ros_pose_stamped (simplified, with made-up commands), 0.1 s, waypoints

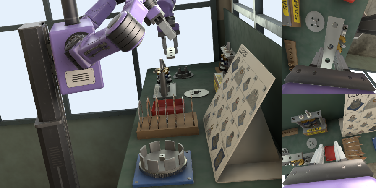R 404 -215 1124, 52 -14 -85, -26 -97 0, 34. L 458 53 1008, 0 0 -100, -97 26 0, 37. Base. Camera 84 -1526 1341, 13 94 -30, 98 -17 -13
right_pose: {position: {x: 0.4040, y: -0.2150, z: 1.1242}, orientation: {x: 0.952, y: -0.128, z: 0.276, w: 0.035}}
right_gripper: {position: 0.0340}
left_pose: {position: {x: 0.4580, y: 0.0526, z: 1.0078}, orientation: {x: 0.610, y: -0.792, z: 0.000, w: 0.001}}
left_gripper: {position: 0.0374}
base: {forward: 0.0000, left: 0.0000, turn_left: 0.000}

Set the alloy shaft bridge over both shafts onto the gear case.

right_pose: {position: {x: 0.4039, y: -0.2143, z: 1.1245}, orientation: {x: 0.952, y: -0.130, z: 0.275, w: 0.036}}
left_pose: {position: {x: 0.4315, y: 0.0596, z: 1.0089}, orientation: {x: 0.610, y: -0.792, z: 0.000, w: 0.001}}
left_gripper: {position: 0.0000}
